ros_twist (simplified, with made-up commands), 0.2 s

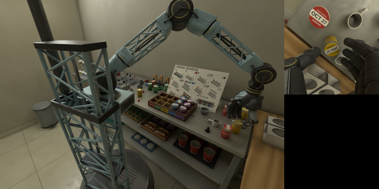R 319 -711 894, 5 3 -100, 86 51 6, 56, tips 0 -40 176, 30 38 178, 0 39 178, -30 38 178. Base. Camera -435 -511 1367, 78 43 -46, 47 -88 -3

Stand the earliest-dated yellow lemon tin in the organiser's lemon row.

twist: {linear: {x: -0.001, y: -0.001, z: -0.064}, angular: {x: 0.00, y: 0.00, z: 0.00}}
gripper: {position: 0.056}
thumb: {thumb_x: 0.000, thumb_y: 0.000, thumb_z: 0.000}
index: {index_x: 0.000, index_y: 0.000, index_z: 0.000}
middle: {middle_x: 0.000, middle_y: 0.000, middle_z: 0.000}
ring: {ring_x: 0.000, ring_y: 0.000, ring_z: 0.000}
cmd_vel: {linear: {x: 0.000, y: 0.000}, angular: {z: 0.00}}
